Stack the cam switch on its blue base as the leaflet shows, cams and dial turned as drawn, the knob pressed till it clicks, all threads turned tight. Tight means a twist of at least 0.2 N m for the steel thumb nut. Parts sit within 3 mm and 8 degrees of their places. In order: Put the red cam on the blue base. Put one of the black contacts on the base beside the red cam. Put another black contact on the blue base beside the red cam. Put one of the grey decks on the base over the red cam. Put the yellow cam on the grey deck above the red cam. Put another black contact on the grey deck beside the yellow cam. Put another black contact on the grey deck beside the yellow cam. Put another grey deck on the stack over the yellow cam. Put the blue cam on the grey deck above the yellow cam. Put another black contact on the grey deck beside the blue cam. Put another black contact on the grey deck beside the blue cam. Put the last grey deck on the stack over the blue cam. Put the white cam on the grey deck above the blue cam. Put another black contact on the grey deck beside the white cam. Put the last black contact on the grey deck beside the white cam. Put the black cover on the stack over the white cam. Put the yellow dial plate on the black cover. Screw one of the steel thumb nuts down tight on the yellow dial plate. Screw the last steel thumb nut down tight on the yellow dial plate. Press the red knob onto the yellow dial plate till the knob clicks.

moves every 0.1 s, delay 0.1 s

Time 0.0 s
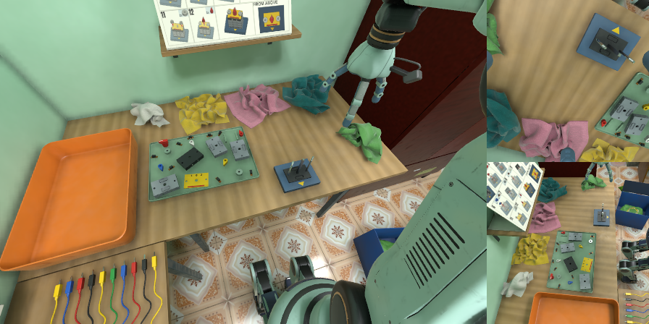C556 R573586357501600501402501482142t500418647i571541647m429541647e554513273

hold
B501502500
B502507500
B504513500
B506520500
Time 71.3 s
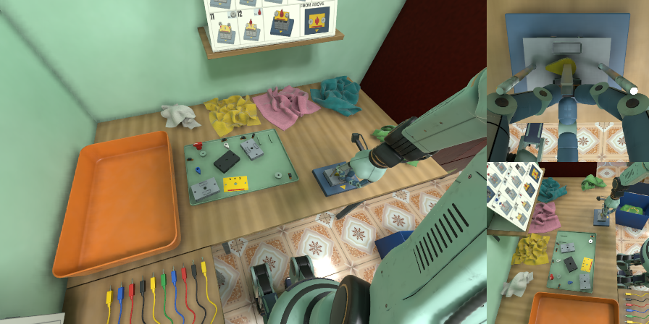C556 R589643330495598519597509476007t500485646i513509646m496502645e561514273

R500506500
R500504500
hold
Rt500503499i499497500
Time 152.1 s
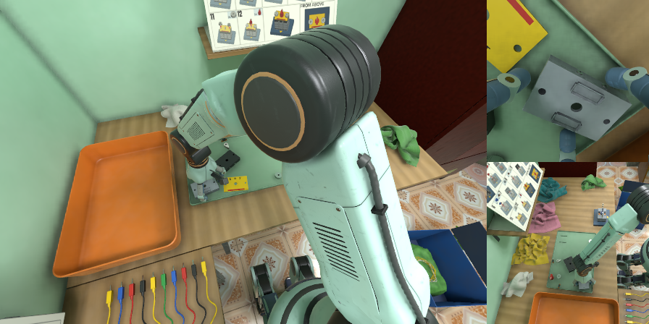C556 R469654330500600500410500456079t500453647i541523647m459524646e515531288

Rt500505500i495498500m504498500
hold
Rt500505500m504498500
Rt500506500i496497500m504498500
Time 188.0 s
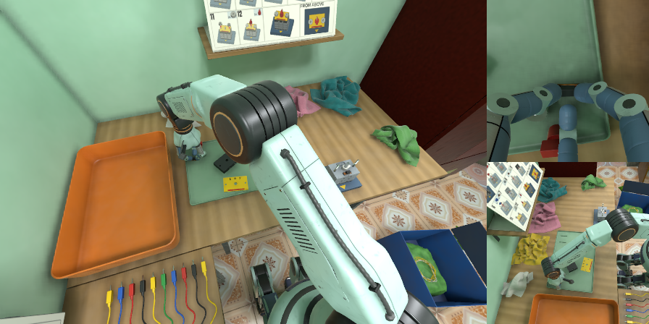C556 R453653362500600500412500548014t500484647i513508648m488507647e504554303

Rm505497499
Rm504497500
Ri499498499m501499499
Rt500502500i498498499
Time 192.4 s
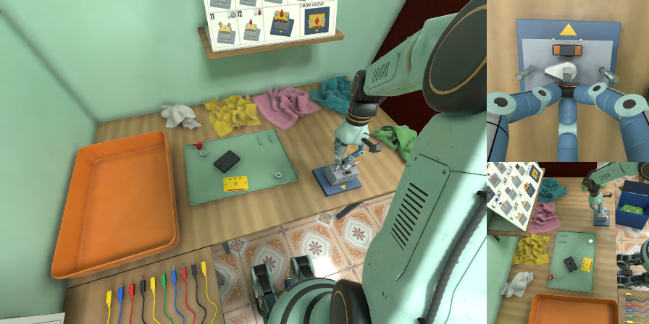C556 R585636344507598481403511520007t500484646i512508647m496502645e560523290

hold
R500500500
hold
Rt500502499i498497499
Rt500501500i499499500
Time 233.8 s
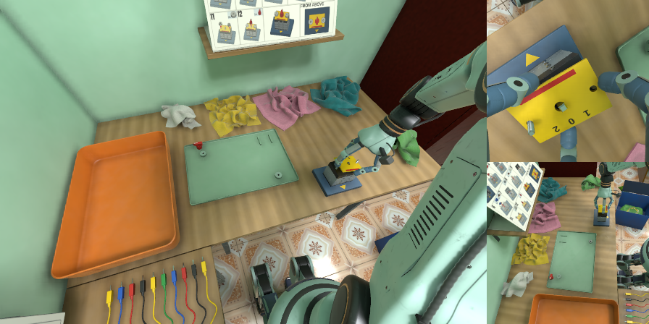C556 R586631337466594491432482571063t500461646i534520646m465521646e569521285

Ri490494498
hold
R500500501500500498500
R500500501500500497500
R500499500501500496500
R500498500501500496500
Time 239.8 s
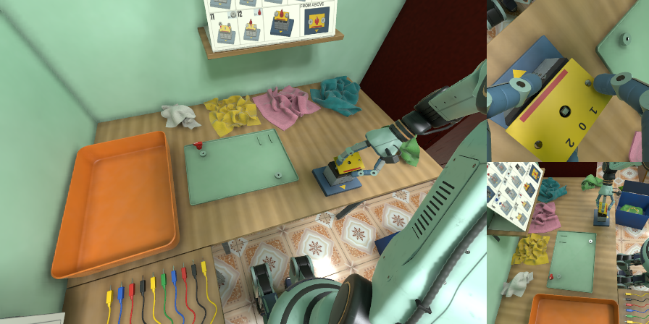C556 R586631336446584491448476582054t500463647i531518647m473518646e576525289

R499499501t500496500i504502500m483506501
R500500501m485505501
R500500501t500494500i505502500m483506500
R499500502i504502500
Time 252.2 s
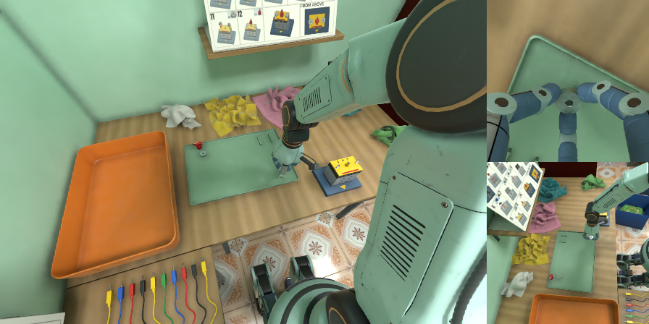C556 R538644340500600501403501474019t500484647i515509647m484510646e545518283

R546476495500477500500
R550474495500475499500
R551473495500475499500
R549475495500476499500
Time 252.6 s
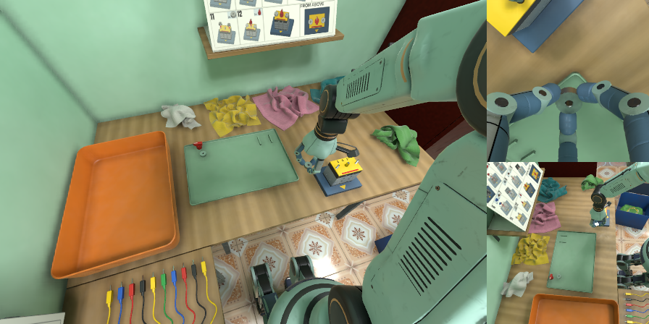C556 R558632338500600501418501443019t500484647i515509647m484509646e551513273

R545477495500478499500
R539481496499480499500
R526493498499487498500
R515503499500493498500
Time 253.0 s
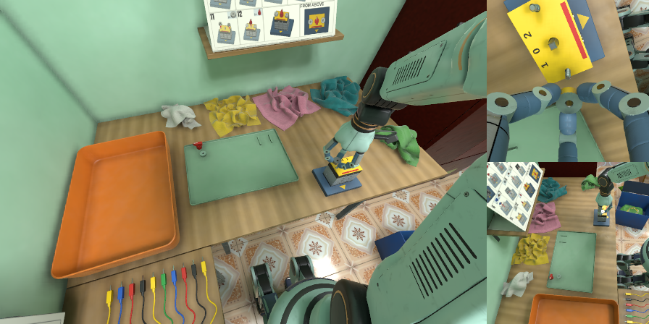C556 R577624336501600501440501420019t500484647i515509647m484509646e554511268

R506505499500497499500
R502502500500499500500
hold
hold
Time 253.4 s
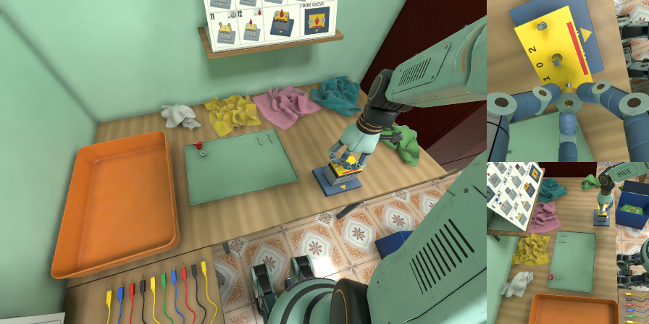C556 R579625335501600501443502418019t500484647i515509647m484509646e555511269

R499502500500500498500i493494496m506497497
R499504500500500497500
R499504500500501498500
R499504500
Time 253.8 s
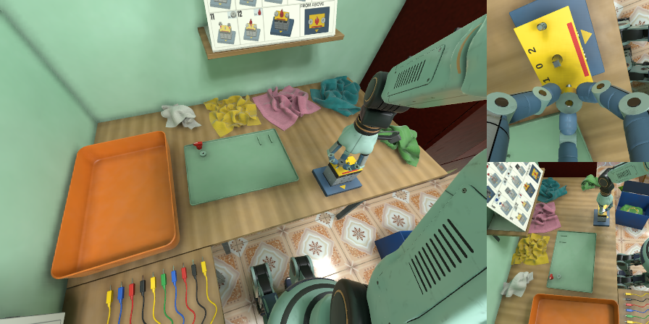C556 R579626335504600501443503418019t500484647i516509647m484510646e555512269

R500505500500500499500
R500505500
R500503500
hold
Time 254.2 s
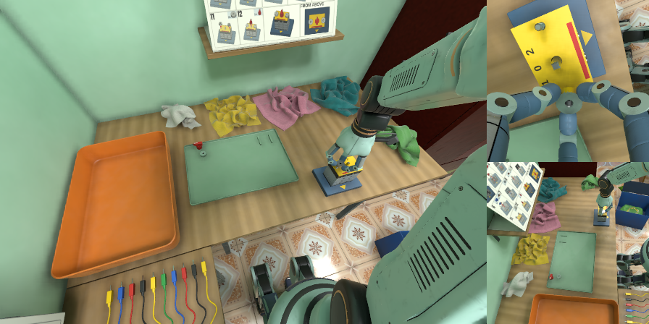C556 R579628335505600501443504418019t500484647i516509647m484510646e555512270

hold
R500503500
R500507500
R500507500500502500500
R500504500500508500500
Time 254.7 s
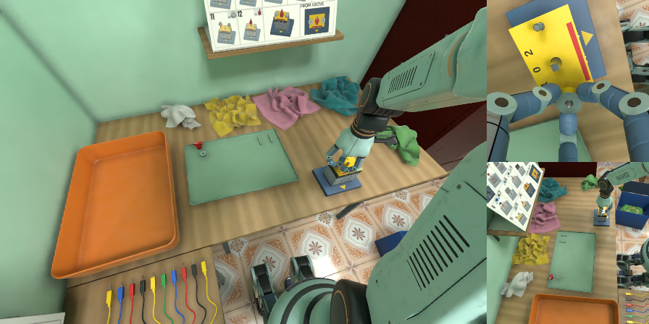C556 R579630335505600501443504418019t500484647i516509647m484510646e555512271

R501502500500527500500
R501501500500546500500
R501501500500556500500
R501500500500557500500
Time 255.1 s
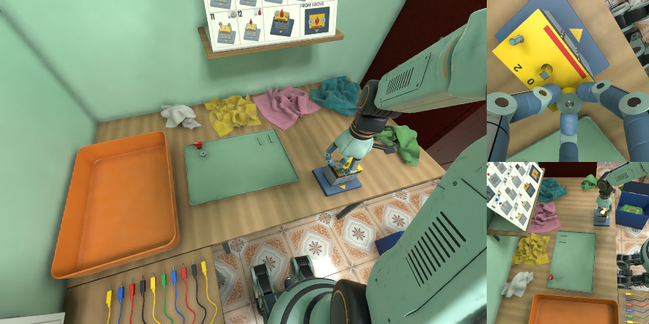C556 R579631335505600499416504446019t500484647i516509647m484510646e555513273

R501500500500557500500
R500501500500558500500
R500500500500557501500t500506497i491496496m504495498
R500500500500557501500
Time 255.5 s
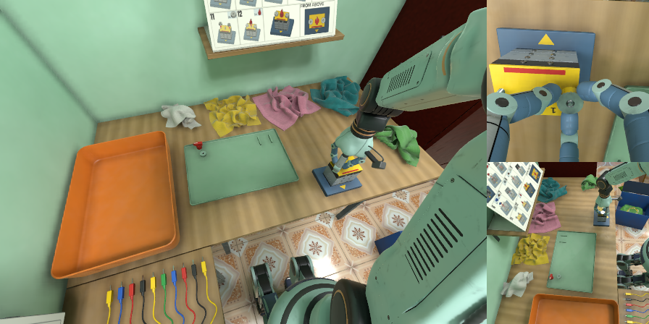C556 R579631335502600497405503530019t500484647i517508647m485511645e556513274

R500500500500558500500
R500500501500558500500
R500500501500558500500
R501500501500557500500
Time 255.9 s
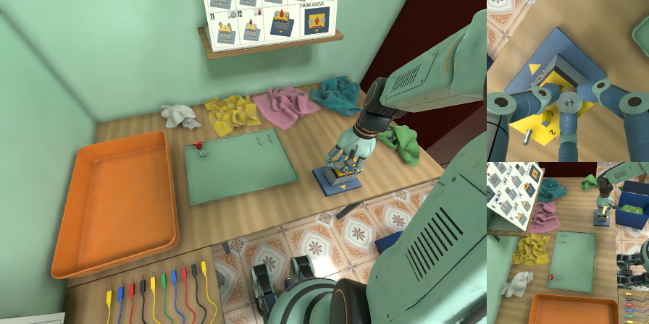C556 R579631335498600497463502593019t500483647i516509647m485509646e557513274

R500500501500557500500
R500500501500558500500i490497496m502497499
R501501501500557501500
R501500501500558501500
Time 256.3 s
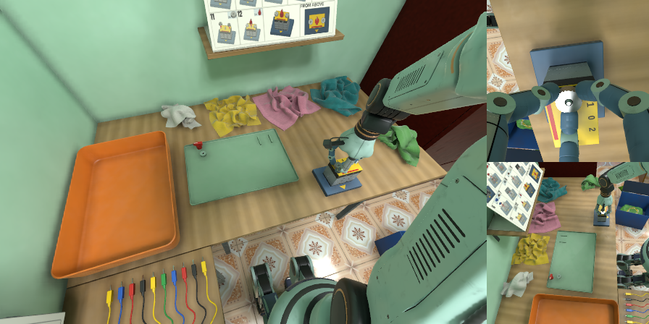C556 R579631335496600500547502588019t500483647i516508647m485509646e557513273

R500500501500558500500
R500500501500558500500
R501500501500557500500
R501500500500557500500
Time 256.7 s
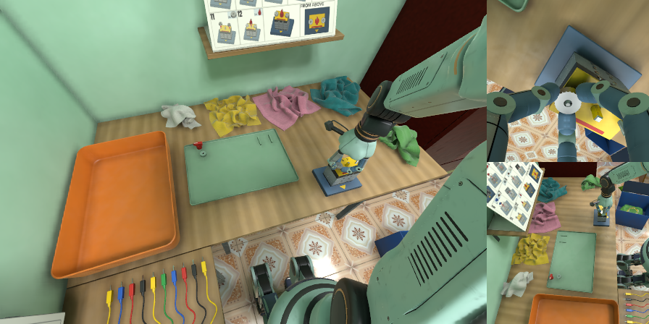C556 R579631335497600504598502520019t500483647i515509646m483508646e556512271

R501500501500558499500
R501500501500558499500
R501500500500558500500
R501500500500557500500i494496497m506498498
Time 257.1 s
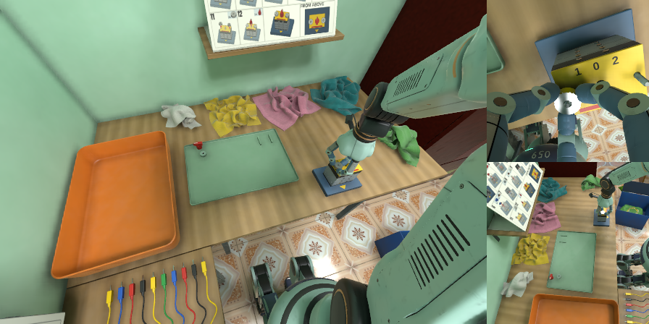C556 R579631335501600505578503438019t500483647i514509646m482508646e556512271

R501500500500558499500
R501500500500554499500
R500500501500534500500
hold
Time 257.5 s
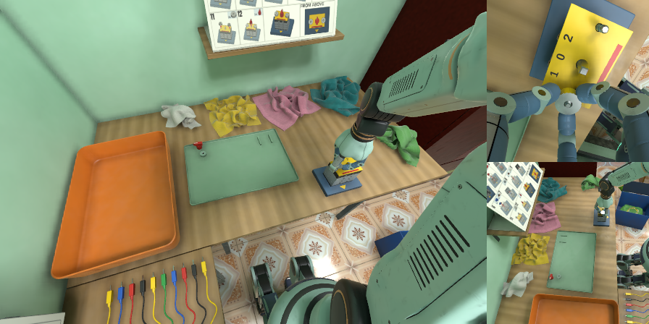C556 R579631335504600503504503400019t500483647i514509646m483509646e555512271

R501500500
hold
Rt500505498i495496498m505498499
R501497500499497502500t500502499i498499499m502499499
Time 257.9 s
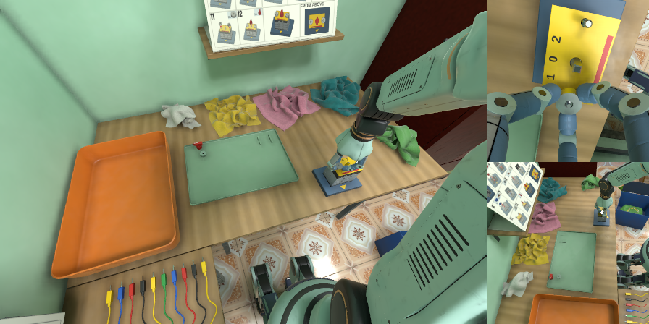C556 R579631335504600503494503400019t500484647i515509647m483510646e555512271

R500494500498491504500t500499500i501501500m499501500
R500495500498471502500t500497500i503502500m497502500
R500497499499452500500t500497500
R500499500500443500500
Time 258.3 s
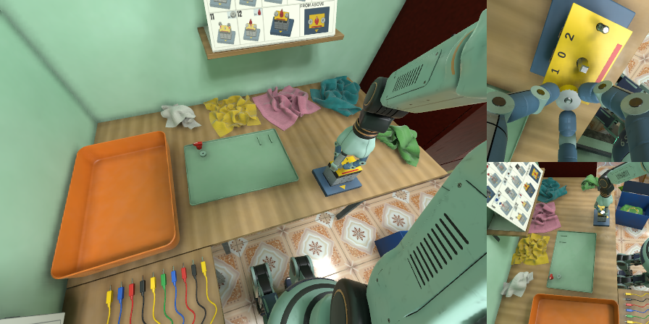C556 R579629335501600501525501403024t500481647i517511647m481511647e555512271

R500500500500442500500t500497500m501499500
R500501500500442500500t500498500i501500500
R500500500500442500500m501499500
R500500500500442500500
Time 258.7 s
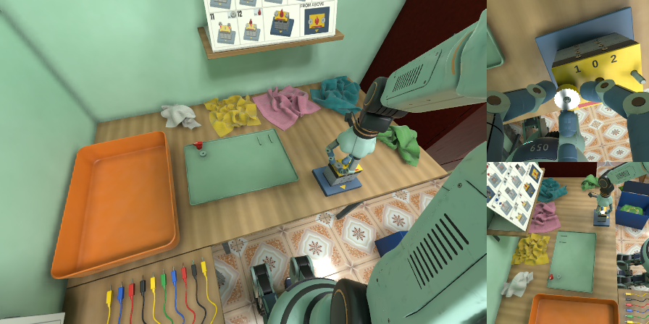C556 R579629335501600501591500458027t500478647i518511647m481511647e555512271

R500500500500441500500
R500500500500442500500
R500500500500441500500
R500500500500442500500
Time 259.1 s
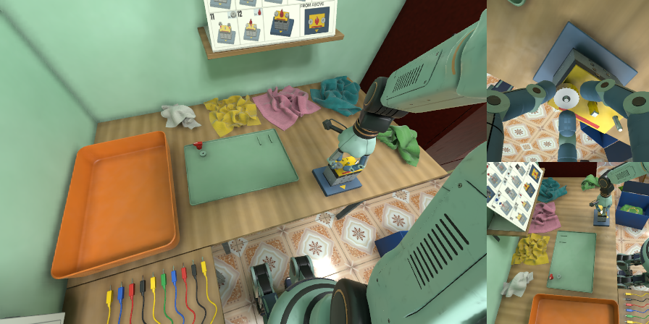C556 R579629335501600501590499544027t500478647i518511647m481510647e555512271

R500500500500442500500
R500500500500441500500
R500500500500441500500
R500500500500441500500
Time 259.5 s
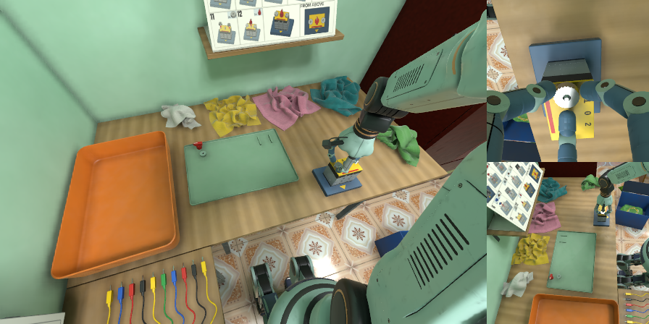C556 R579629335500600501523499597027t500478647i518511647m481510647e555512271

R500500500500441500500
R500500500500441500500
R500500500500441499500
R500500500500443499500
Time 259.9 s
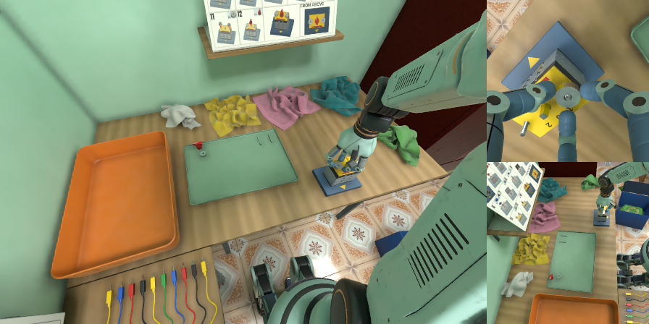C556 R579629335500600501438499579027t500478647i518511647m481510647e556512271

R500500500500442500500
R500500500500442500500
R500500500500442500500
R500500500500442500500
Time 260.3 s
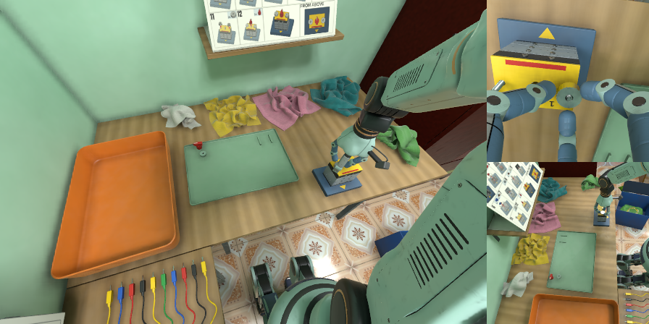C556 R579629335500600501400500502027t500478647i518511647m481510647e556512271

R500501500500441500500
R500503500500442500500
R500504500501446500500t500506500i495497500m505498500
R500503500501469500500
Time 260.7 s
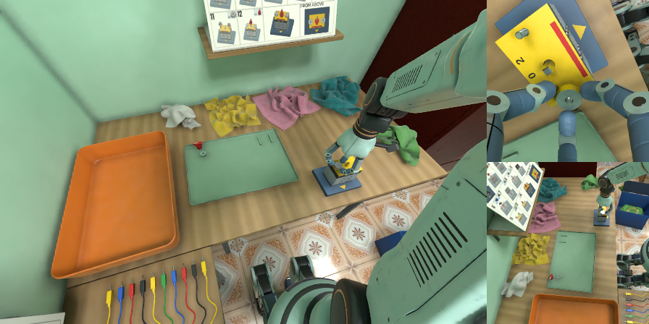C556 R579630335500600501435501424027t500478647i518511647m481510647e556513272

R500501500500492500500t500501499i499499499m501500499
R500501500500503500500t500502498i496496497m504498497
R500501500500509500500t500505497i492494495m508496496
R500500500500527500500
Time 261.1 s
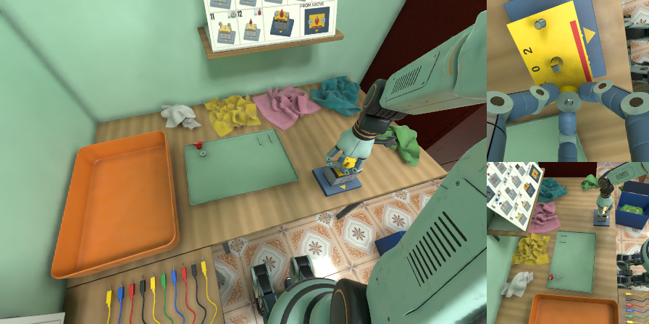C556 R579631335500600501446501416021t500482646i516510646m483509646e556513272

R500500500500547500500i492496496m507496497
R501500500500557500500m506495497
R501500500500559500500
R500500501500559500500
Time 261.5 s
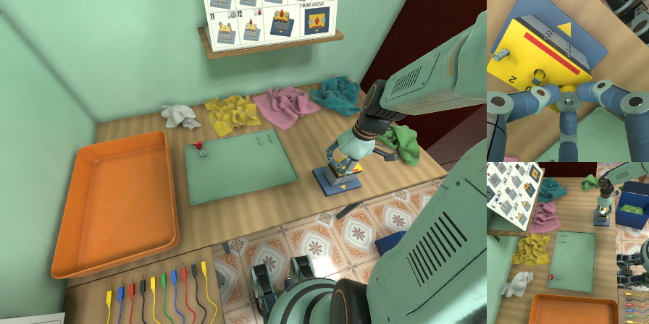C556 R579631335500600501404501471020t500483646i516509646m484510646e556513272

R500500501499557500500
R500500500499559500500
R500500500500559500500
R500500500500558500500
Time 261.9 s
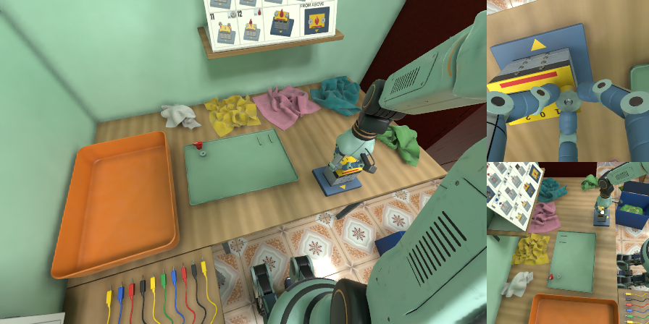C556 R579631335501600501417500556020t500483646i516509646m485509646e556513272

R501500501500559500500i491498497m505495497
R501500501500557500500
R500500501500558500500
R500500500500559500500
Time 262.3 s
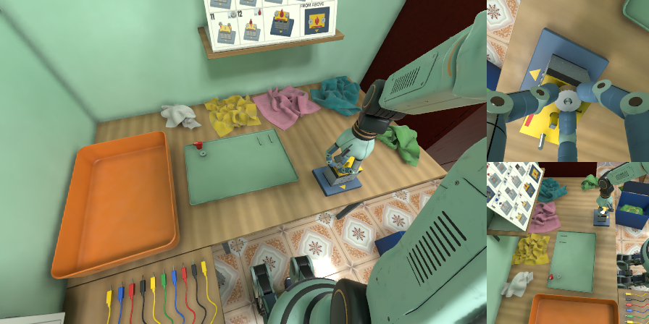C556 R579631335501600501490500600020t500482646i516509646m484508646e556513272

R500500500500558500500
R501500500500558500500
R501500501500559500500
R500500501501558500500i494498497
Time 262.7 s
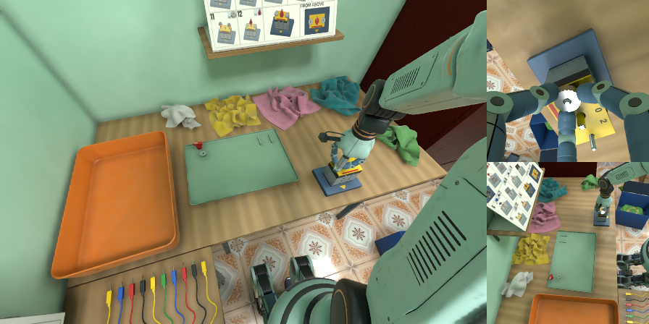C556 R579631335500600500571499571019t500482646i515509646m484508646e556513272

R500500500501559500500
R500500500500558500500
R500500501500559500500
R500499501500558500500
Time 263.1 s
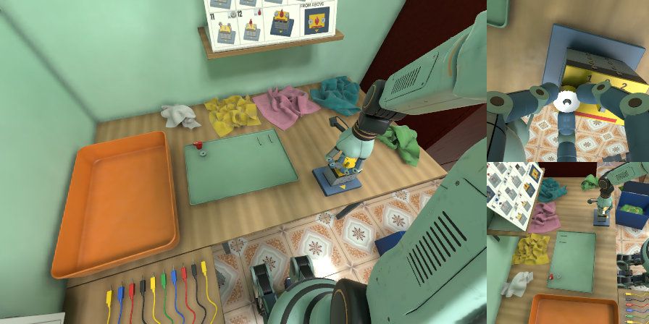C556 R579631335500600501599500489020t500482646i514510646m483508646e556513272

R500499500500559500500t500506497i496496498
R500500501500558500500
R500500501500558500500
R501500501500558500500
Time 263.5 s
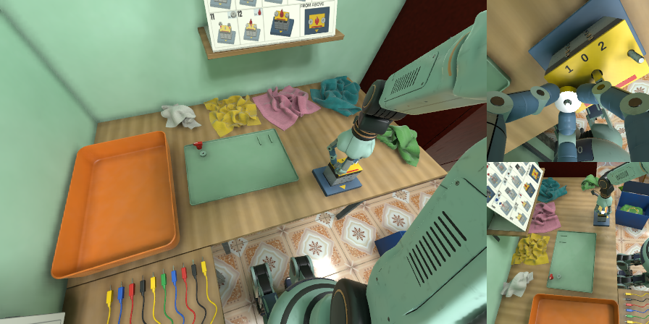C556 R579631335500600501554500416020t500483646i515510646m483509646e556513272

R501499501500554500500
R501499501500533500500
R500500500500511500500
R500500500500502500500
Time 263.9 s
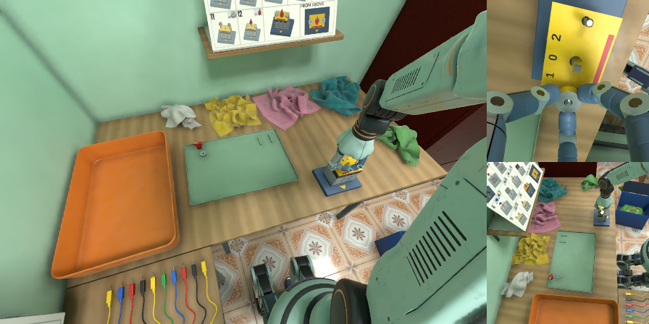C556 R579631335500600501495501400020t500483645i515510646m483509646e556513272

hold
R501499501500499500500t500503499i497497498m504497498
R501496500500497500500t500501500i499499500m501499500
R500494500500491500500t500499500i501500500m499500500
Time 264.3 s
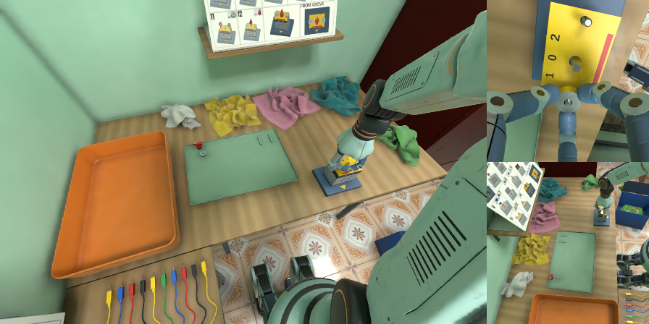C556 R579631335500600501495501400020t500483646i515510646m483509646e556513272

R500495500500471500500t500499500i501501500m499501500
R500499500500452500500
R500500500500444500500t500498500i502501500
R500500500500442500500t500498500
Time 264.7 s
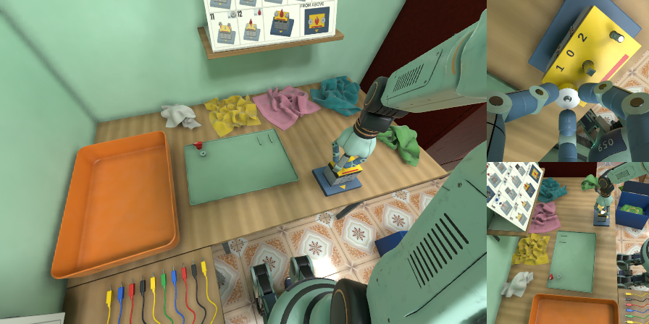C556 R579629335500600501545500411023t500482646i516511646m482510646e556512271

R500500500501441500500i502500500
R500500500500441500500t500498500
R500500500500443500500
R500500500500442500500t500499501
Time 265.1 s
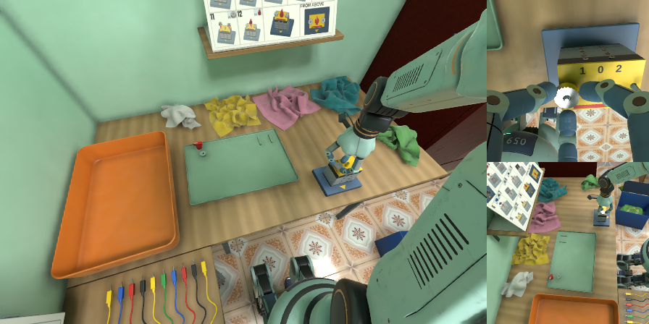C556 R579629335501600501598500480026t500479646i518511646m482510646e555512271

R500500500500442500500
R500500500500442500500
R500500500500442500500
R500500500500442500500
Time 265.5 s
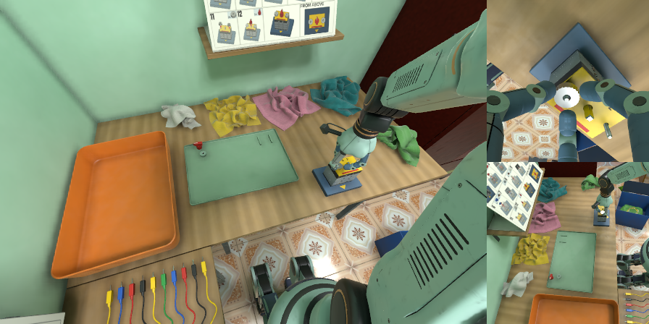C556 R579629335501600501578499562026t500478647i518511646m482510646e555512271

R500500500500441500500i501500500
R500500500500442500500
R500500500500442500500
R500500500500441500500
